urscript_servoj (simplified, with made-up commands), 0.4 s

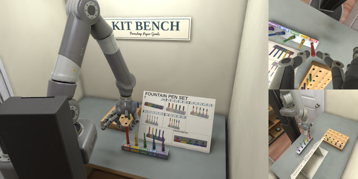R joints 31 24 -7 137 8 26 -152, 346 -203 155, 0 6 -100, -7 100 6, 20, tips 0 -23 176, 30 125 157, 0 20 178, -30 125 157. Torso joints 884. Base. Camera -603 -365 875, 89 10 -45, 8 -100 -6
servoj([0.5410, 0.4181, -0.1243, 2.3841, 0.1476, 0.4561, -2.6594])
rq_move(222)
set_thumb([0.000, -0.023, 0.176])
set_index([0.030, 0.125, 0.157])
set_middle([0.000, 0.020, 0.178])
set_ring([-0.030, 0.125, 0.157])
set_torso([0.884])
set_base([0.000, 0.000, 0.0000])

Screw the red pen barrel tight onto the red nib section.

servoj([0.5419, 0.4192, -0.1231, 2.3858, 0.1497, 0.4528, -2.6582])
rq_move(255)
set_thumb([0.000, -0.015, 0.176])
set_middle([0.000, 0.011, 0.178])
set_base([0.000, 0.000, -0.0002])
